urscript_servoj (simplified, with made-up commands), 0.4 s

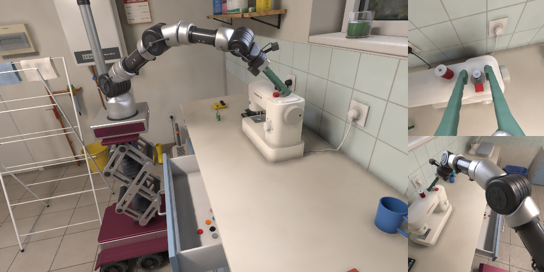R joints 45 54 14 46 21 49 -51, 747 -428 461, 67 3 -75, 3 -100 -1, 43. Torso joints 279. Camera 294 -1251 751, 13 88 -46, 98 -19 -9
servoj([0.7769, 0.9478, 0.2446, 0.8109, 0.3691, 0.8483, -0.8874])
rq_move(142)
set_torso([0.279])

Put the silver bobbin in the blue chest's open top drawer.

servoj([0.7779, 0.9483, 0.2484, 0.8156, 0.3717, 0.8382, -0.8918])
rq_move(248)
